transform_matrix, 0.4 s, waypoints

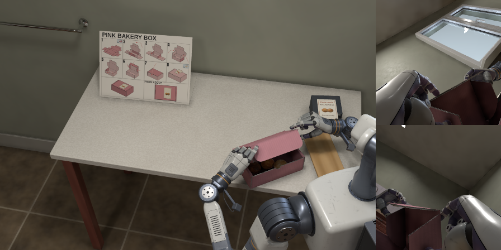R 537 -29 150, 12 93 -35, 2 35 94, 33, tips 15 14 124, 15 81 125, 6 44 74, -10 40 66, -21 39 60. L 474 166 156, 68 -69 -26, 10 44 -89, 30, tips 15 -17 124, 14 -81 126, 6 -43 71, -10 -41 63, -22 -39 57. Camera -640 586 1540, 69 -12 -72, -22 -97 -5
right matrix: -0.993 0.016 0.118 0.537 0.116 0.351 0.929 -0.029 -0.026 0.936 -0.350 0.150; gripper: 0.033; thumb: 0.015 0.014 0.124; index: 0.015 0.081 0.125; middle: 0.006 0.044 0.074; ring: -0.010 0.040 0.066; little: -0.021 0.039 0.060
left matrix: -0.729 0.102 0.677 0.474 -0.578 0.437 -0.689 0.166 -0.366 -0.894 -0.260 0.156; gripper: 0.030; thumb: 0.015 -0.017 0.124; index: 0.014 -0.081 0.126; middle: 0.006 -0.043 0.071; ring: -0.010 -0.041 0.063; little: -0.022 -0.039 0.057

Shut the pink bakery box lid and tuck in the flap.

right matrix: -0.990 -0.043 0.135 0.524 0.102 0.445 0.890 -0.034 -0.098 0.894 -0.436 0.137; gripper: 0.034; thumb: 0.015 0.013 0.124; index: 0.015 0.080 0.126
left matrix: -0.715 0.092 0.693 0.453 -0.538 0.562 -0.629 0.165 -0.447 -0.822 -0.352 0.146; gripper: 0.028; thumb: 0.016 -0.018 0.124; index: 0.015 -0.078 0.126; middle: 0.006 -0.043 0.072; ring: -0.010 -0.041 0.064; little: -0.021 -0.039 0.057
